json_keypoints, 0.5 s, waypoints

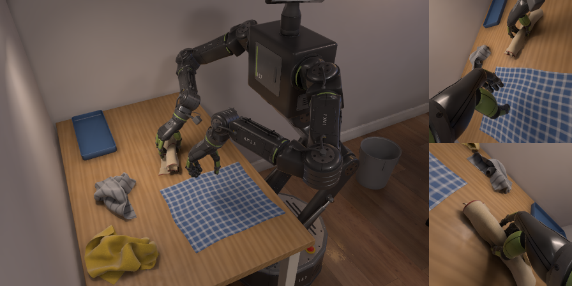R 442 -135 803, 1 0 -100, 100 6 1, 33, tips 17 22 124, 21 87 126, 3 54 127, -12 65 122, -28 85 109. L 399 142 906, -12 13 -98, -71 68 17, 44, tips 15 -17 124, 21 -77 126, 4 -76 125, -13 -77 121, -27 -79 109. Base. Camera 716 948 1672, -31 -73 -60, -91 42 -4
{"right": {"points": [440.2, -134.9, 922.9, 414.9, -136.9, 802.6, 468.2, -133.7, 803.2], "thumb": [16.9, 22.2, 124.4], "index": [21.1, 87.1, 126.2], "middle": [3.0, 54.3, 127.3], "ring": [-12.3, 65.0, 121.7], "little": [-27.6, 85.3, 109.1]}, "left": {"points": [413.8, 127.0, 1024.0, 376.8, 163.9, 911.3, 422.2, 120.1, 900.3], "thumb": [15.0, -17.3, 124.2], "index": [21.3, -76.6, 125.6], "middle": [3.8, -76.0, 125.4], "ring": [-12.7, -77.1, 121.5], "little": [-27.5, -79.0, 108.9]}, "base": [0.0, 0.0, 0.000]}

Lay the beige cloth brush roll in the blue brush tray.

{"right": {"points": [440.2, -135.0, 929.1, 424.6, -136.4, 808.9, 458.4, -134.4, 809.3], "thumb": [15.9, 29.4, 123.4], "index": [21.1, 85.7, 125.7], "middle": [3.9, 47.7, 124.6], "ring": [-12.3, 64.5, 121.7], "little": [-27.6, 84.9, 109.1]}, "left": {"points": [413.9, 127.0, 1023.9, 376.9, 163.9, 911.2, 422.2, 120.1, 900.2], "thumb": [14.7, -17.2, 124.2], "index": [21.3, -76.5, 125.6], "middle": [4.1, -76.5, 125.8], "little": [-27.8, -79.3, 109.2]}}
